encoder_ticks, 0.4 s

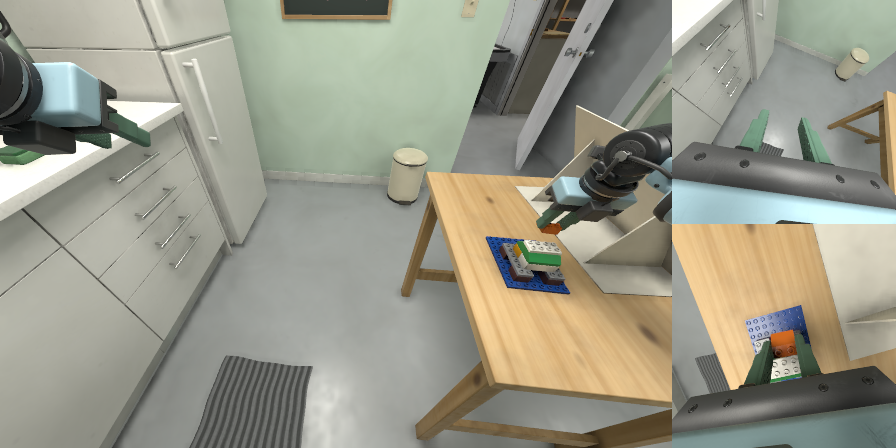R joints 121 49 -85 66 -99 77 22, 681 -430 113, 29 -2 -96, -8 -100 0, 31. L joints 136 66 -70 126 -111 93 64, 526 326 342, 73 11 -67, 16 -99 1, 42. Torso joints 314. Base. Camera 226 8 481, 74 7 -67, 9 -100 0
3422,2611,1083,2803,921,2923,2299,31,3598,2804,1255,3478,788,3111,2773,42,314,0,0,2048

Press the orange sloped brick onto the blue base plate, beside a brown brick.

3347,2542,1087,2638,929,2834,2193,21,3599,2804,1255,3478,789,3112,2773,42,314,0,0,2048
